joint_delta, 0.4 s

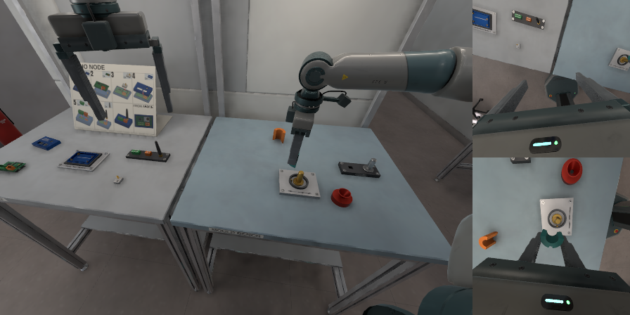R joints 114 55 -110 114 -78 84 0, 540 -314 114, 0 0 -100, -83 55 0, 49. L joints 123 26 -94 94 -59 98 -111, 554 96 322, 0 0 -100, 0 -100 0, 128. Torso joints 666. Camera 137 -22 518, 72 -18 -67, -25 -97 0

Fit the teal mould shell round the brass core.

R460531479554448463419487 L499500500500499499500500
